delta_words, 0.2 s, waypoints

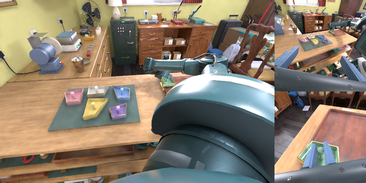R 207 426 674, 69 59 43, 59 -11 -80, 18. L -434 127 -113, 42 28 86, 87 13 -47, 110. Base. Head -52 40. Camera 491, 0 64 77, 100 0 0

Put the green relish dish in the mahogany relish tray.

R right 5 up 11 away 1 tipaway 1 ccw 3 tipright 4 close 18 L away 2 tipaway 0 B500500501 E501500
